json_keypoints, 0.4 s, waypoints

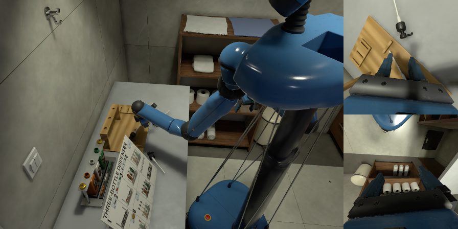R 250 -230 959, 24 -2 -97, 45 89 9, 94. L 590 286 901, 28 -33 -90, -90 22 -36, 44. Base. Camera -352 888 1979, 56 -49 -67, -64 -77 2
{"right": {"points": [221.7, -228.1, 1075.1, 224.8, -281.1, 953.3, 276.0, -179.8, 964.0]}, "left": {"points": [556.5, 325.3, 1009.0, 561.3, 292.8, 889.3, 619.0, 278.6, 912.4]}, "base": [0.0, 0.0, 0.000]}

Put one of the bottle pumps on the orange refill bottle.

{"left": {"points": [571.7, 308.2, 974.4, 562.4, 231.5, 877.1, 625.1, 240.2, 885.2]}}
